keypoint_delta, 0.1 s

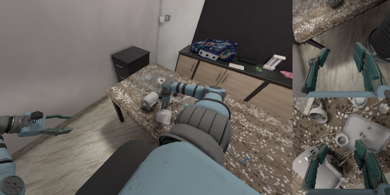R 137 622 493, 2 99 16, 8 16 -98, 64. L -401 454 233, 50 77 41, 40 22 -89, 63. Camera 713, 0 74 67, 100 0 0

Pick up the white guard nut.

R500505500 L500505500502501496498499504
